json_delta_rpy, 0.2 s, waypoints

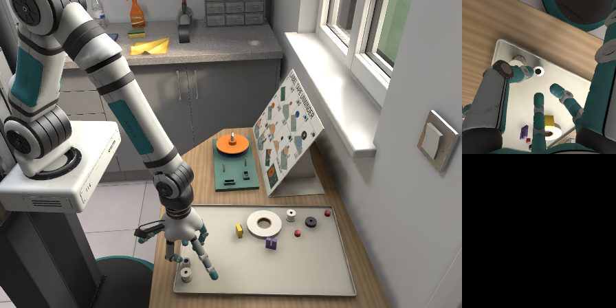R 418 -125 67, 0 1 -100, 43 90 1, 37, tips 0 -27 147, 113 -37 129, 15 21 146, -16 22 147, -113 -36 129. Base. Camera 590 -693 820, -6 79 -60, 100 6 -2

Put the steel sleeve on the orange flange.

{"arm": {"position": {"x": 0.8, "y": -0.4, "z": -2.7}, "rotation": {"roll": -0.2, "pitch": 0.0, "yaw": 0.0}, "thumb": {"thumb_x": 0.0, "thumb_y": -0.3, "thumb_z": -0.5}, "index": {"index_x": -0.3, "index_y": -0.3, "index_z": 0.3}, "middle": {"middle_x": 0.1, "middle_y": 0.3, "middle_z": 0.1}, "ring": {"ring_x": 0.4, "ring_y": 0.0, "ring_z": 0.5}, "little": {"little_x": -0.1, "little_y": 0.1, "little_z": 0.2}}, "base": {"forward": -0.1, "left": 0.2, "turn_left": 0.0}}
